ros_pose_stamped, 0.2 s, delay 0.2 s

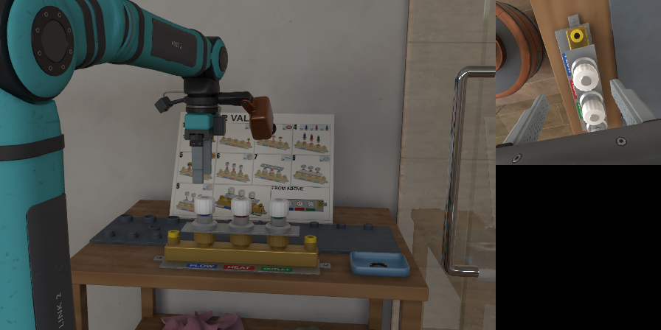R 534 -213 190, 1 0 -100, 97 -23 1, 80. Camera -603 -155 421, 97 -13 -19, -13 -99 1
pose: {position: {x: 0.5344, y: -0.2133, z: 0.1903}, orientation: {x: 0.785, y: 0.620, z: 0.004, w: 0.001}}
gripper: {position: 0.0804}

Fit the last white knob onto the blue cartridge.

pose: {position: {x: 0.4932, y: -0.1946, z: 0.2527}, orientation: {x: 0.785, y: 0.620, z: 0.004, w: 0.000}}
